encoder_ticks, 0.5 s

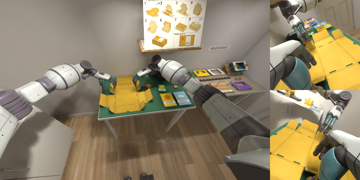R joints 71 33 -53 66 103 -80 -65, 751 -150 84, -19 15 -97, 5 99 15, 64, tips 22 16 153, 30 101 155, 6 100 154. L joints 85 36 -82 66 124 -68 -71, 754 136 82, -19 -16 -97, -3 99 -15, 65, tips 21 -18 153, 29 -103 155, 6 -103 154. Torso joints 517. Base. Head -9 49. Camera 166 -12 686, 65 -10 -75, -15 -99 0
2857,2422,1444,2804,3216,1136,1309,64,22,16,153,30,101,155,6,100,154,3017,2461,1120,2794,3456,1278,1243,65,21,-18,153,29,-103,155,6,-103,154,517,0,0,2048,1950,2603

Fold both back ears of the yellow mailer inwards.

2886,2375,1440,2686,3254,1045,1279,41,22,26,153,30,87,155,6,87,154,3017,2404,1128,2671,3498,1162,1213,45,21,-25,153,29,-91,155,6,-92,154,517,0,0,2048,1950,2603
